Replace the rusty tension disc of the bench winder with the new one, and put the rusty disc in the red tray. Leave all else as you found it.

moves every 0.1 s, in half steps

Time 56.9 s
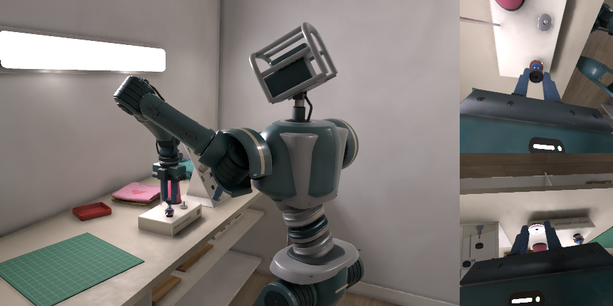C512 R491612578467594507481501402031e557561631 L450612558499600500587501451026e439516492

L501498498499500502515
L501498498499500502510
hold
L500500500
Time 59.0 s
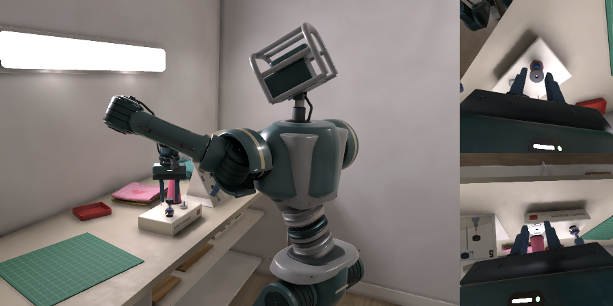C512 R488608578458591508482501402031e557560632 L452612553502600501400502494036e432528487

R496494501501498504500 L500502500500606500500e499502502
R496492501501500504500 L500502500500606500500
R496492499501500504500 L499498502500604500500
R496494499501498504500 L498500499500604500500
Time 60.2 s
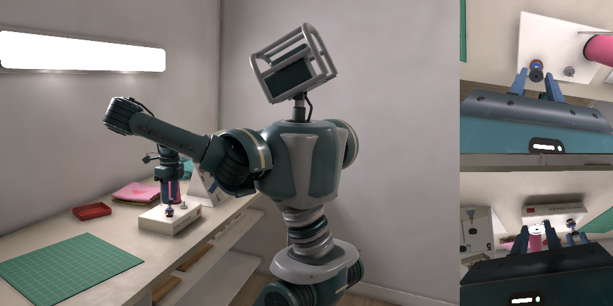C512 R486605577452587509483501401031e558559632 L447613555500600498547502588036e432529487

L500500500
hold
L500500500500500500500
L500500500
L500500500500500500493
hold
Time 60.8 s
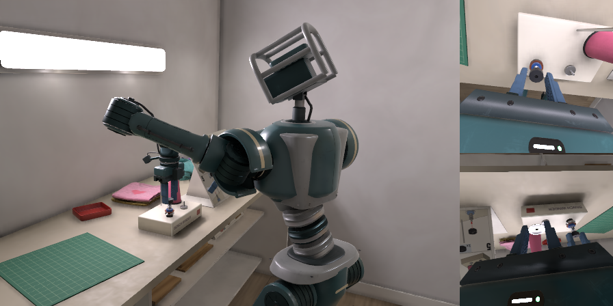C512 R486605577452587509483501401031e558559632 L447613555500600498549502587035e432529487

hold
L500500500500500500493
hold
hold
hold
L500500500500500500493
L500500500500500500504
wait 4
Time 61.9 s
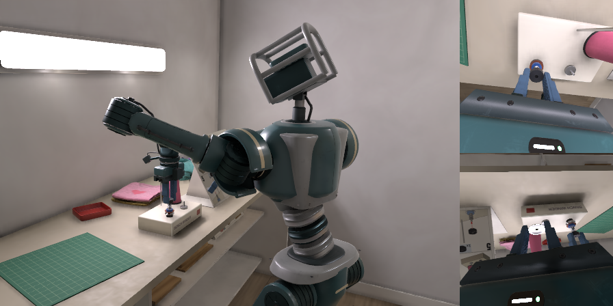C512 R486605577452587509483501401031e558559632 L447613555499600498549502587027e432529487

L500500500500480500500
L500500500500456500500
L500498500500432500500
L500498500500414500500
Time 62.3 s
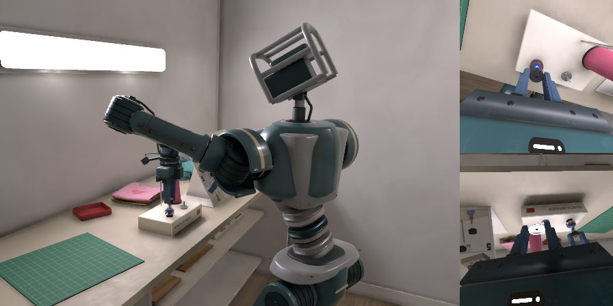C512 R486605577452587509483501401031e558559632 L448613554500600498521502598027e432527488

L500498500500406500500
L500498500500402500500
L500498500500402500500
L500498500500404500500
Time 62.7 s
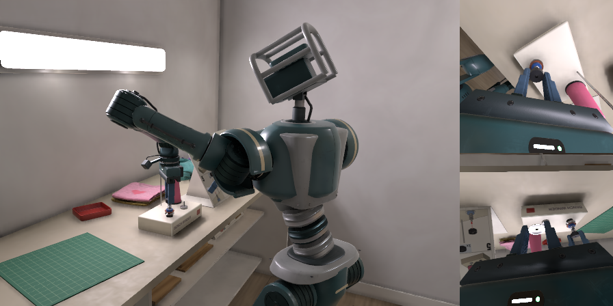C512 R486605577452587509483501401031e558559632 L449612553502600498452502588027e434524489

L500498500500402500500
L500498500500402500500
L501498498499404502500
L501498498499404502500e502496501
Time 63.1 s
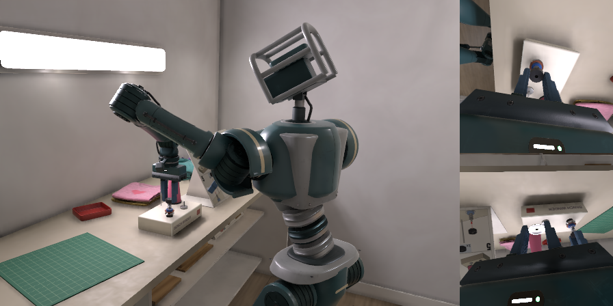C512 R486605577452587509483501401031e558559632 L451612552502600500406502533027e436520491

L501498498500404500500e497506497
L501498498500404500500
L501498498500404500500e502498501
L501498498500402500500e497506497
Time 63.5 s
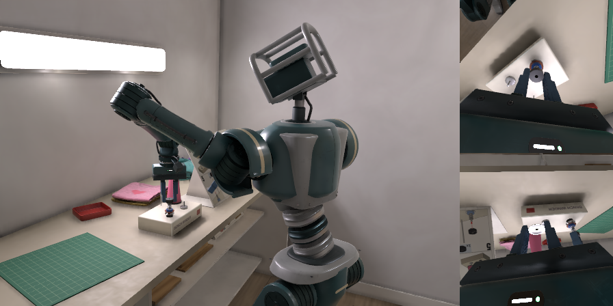C512 R486605577452587509483501401031e558559632 L452612554501600501407502463027e436520490

L503498499500402500500
L503496499500402500500e499504497
L503496499500402500500
L503496499500404500500e504494501
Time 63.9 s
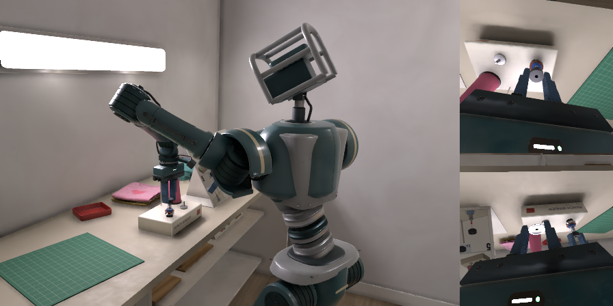C512 R486605577452587509483501401031e558559632 L453612556500600502455502410027e436520490

L503496499500404500500e497504497
L502496501500404500500
L502496501500404500500e502496501
L502496501500402500500e495506496
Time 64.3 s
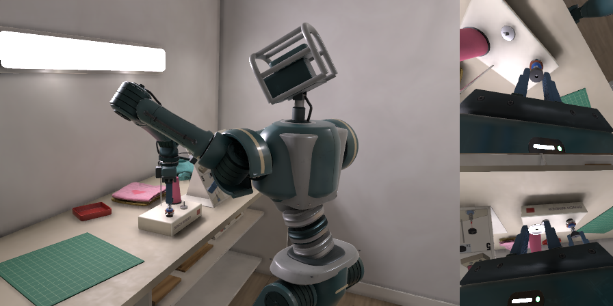C512 R486605577452587509483501401031e558559632 L452612557499600501526501403027e437519491

L502496501500402500500
L504494501502408501500
L504494501502424501500
L504494501501446498500
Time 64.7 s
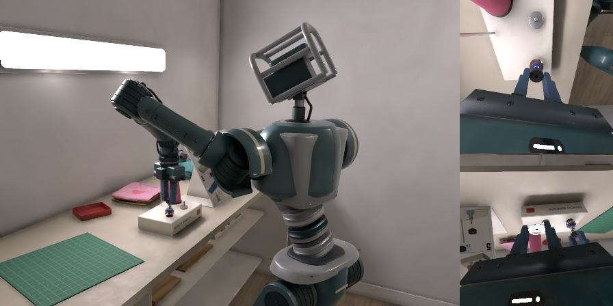C512 R486605577452587509483501401031e558559632 L450612558498600500580502440027e437517491

L504494501501470498500
hold
hold
L501494503500500500514
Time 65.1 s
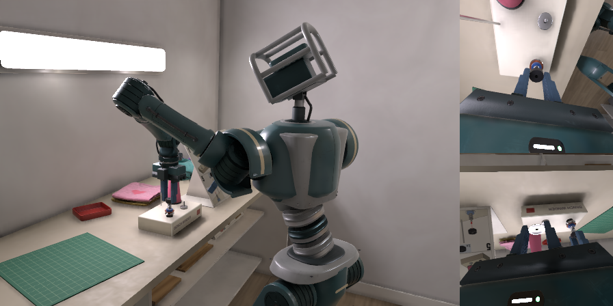C512 R486605577452587509483501401031e558559632 L450612558498600500587502451027e438517492

L501494503500500500509
L502498501
hold
L501502498
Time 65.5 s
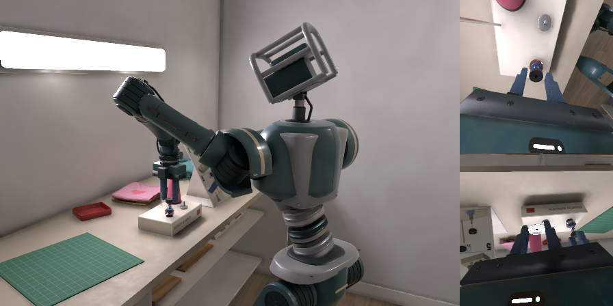C512 R486605577452587509483501401031e558559632 L450612558498600500587502451036e438516492

Le496508494
hold
hold
hold
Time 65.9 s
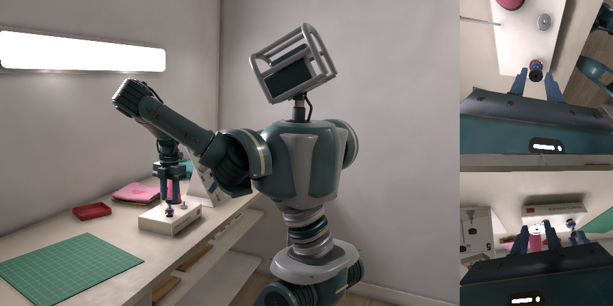C512 R486605577452587509483501401031e558559632 L450612558498600500587502451036e438517491

L500500500500522500500
L500500500500548500500
L500502500500574500500
L500502500500594500500
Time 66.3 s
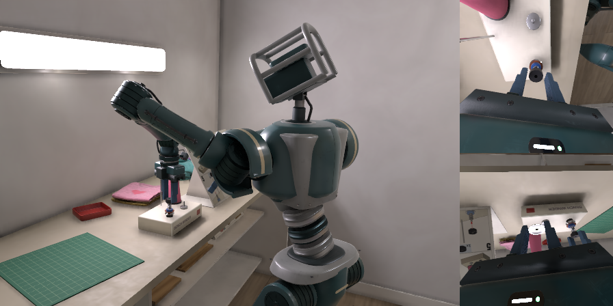C512 R486605577452587509483501401031e558559632 L451612558498600501567502426036e437519490

L500500500500604500500
L500500500500606500500
L500502500500604500500e488522491
L500502500500604500500
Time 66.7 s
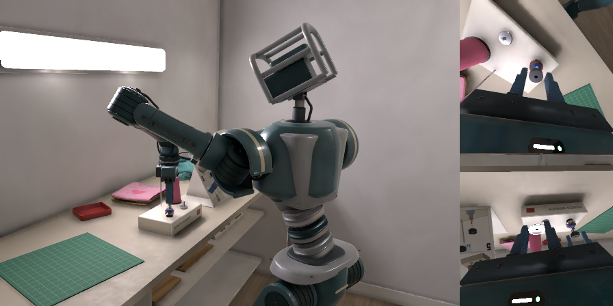C512 R486605577452587509483501401031e558559632 L453612557499600502496502400036e434523489

L500500500500606500500
L500500500500606500500
L500500500500606500500e491518495
L500502500498604499500
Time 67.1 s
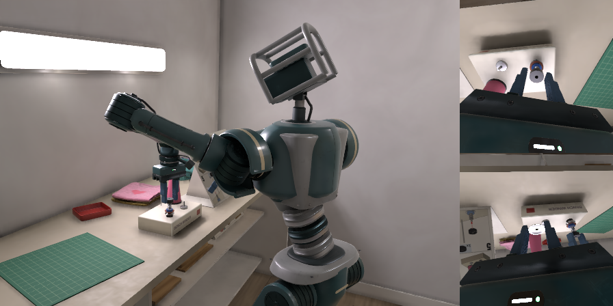C512 R486605577452587509483501401031e558559632 L453612554501600502426502433036e433527488

L500502500498604499500
L499500502500604500500
L500498500500606500500e501498498
L500500500500606500500
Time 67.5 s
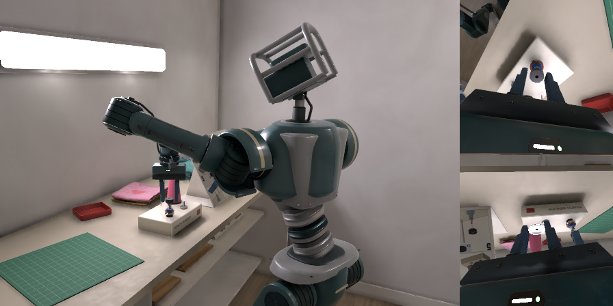C512 R486605577452587509483501401031e558559632 L452612553502600500400502504036e432528487

L500500500500606500500
L500500500500604500500
L500500500500604500500e504492501
L500500500500606500500
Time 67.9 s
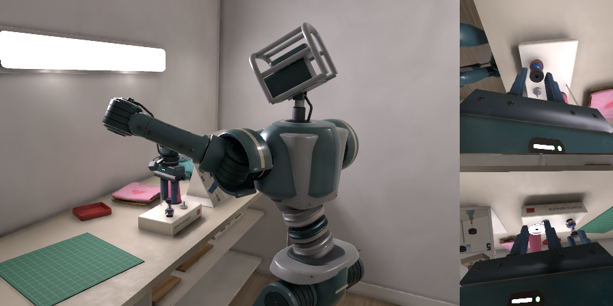C512 R486605577452587509483501401031e558559632 L450612552502600499425502566036e432528487

L499500502500606500500
L498500499500604500500
L498500499500604500500e502494501
L500500500500602500500
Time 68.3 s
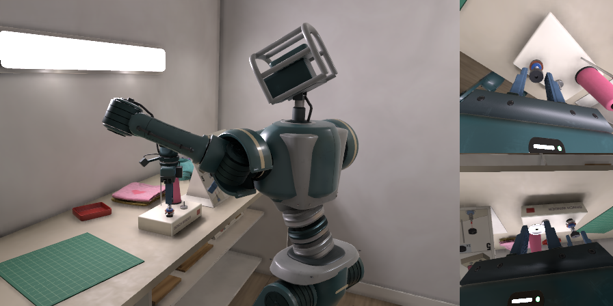C512 R486605577452587509483501401031e558559632 L447612553501600498504502600036e432528487

L502500501500584500500
L500502500500560500500
L500502500500532500500
hold
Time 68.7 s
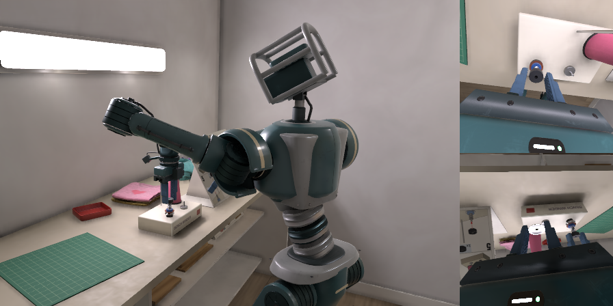C512 R486605577452587509483501401031e558559632 L447612555500600498549502587036e432529487

hold
L500498500500500500493
hold
L500500500
